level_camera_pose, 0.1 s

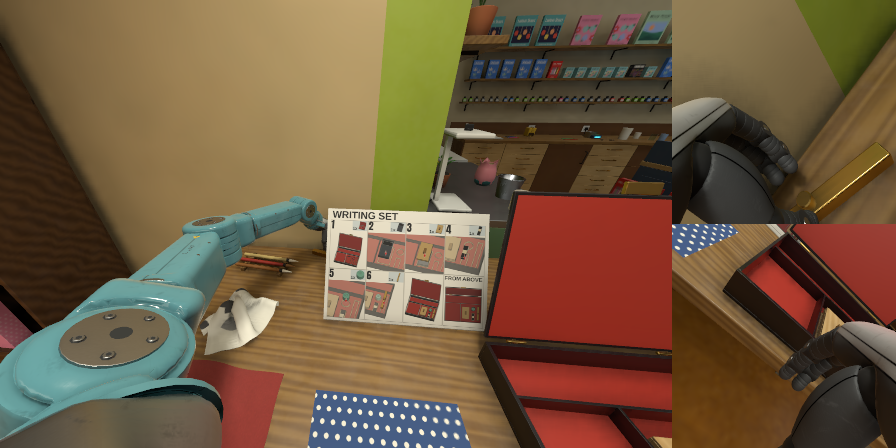R 404 398 -240, 0 100 0, 16 0 99, 80, tips 15 -1 125, 21 94 125, 4 94 126. L -17 472 686, 12 99 -6, -46 1 -89, 34, tips 15 -22 124, 21 -71 125, 4 -72 126. Base. Head 49 29. Camera 1321, 0 48 88, 100 0 0
R601600190500600500516500599080t500500500i500500500m500500500 L496618422512599494454501411034t500500500i500500500m500500500 B500500500 E500500

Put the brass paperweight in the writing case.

L496618422513599494459500409035m500499501 E499500
